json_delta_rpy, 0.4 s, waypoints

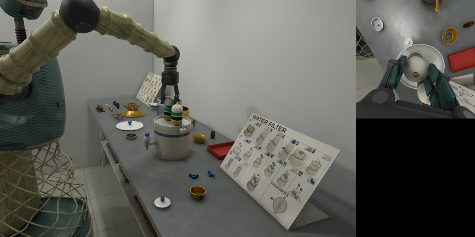R 758 31 278, 0 0 -100, 99 -15 0, 53. Base. Camera 832 -1134 557, -2 95 -31, 100 3 4

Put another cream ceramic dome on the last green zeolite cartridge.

{"arm": {"position": {"x": -0.4, "y": 0.5, "z": -12.2}, "rotation": {"roll": 0.0, "pitch": -0.1, "yaw": 0.0}, "grip": 0.38}}
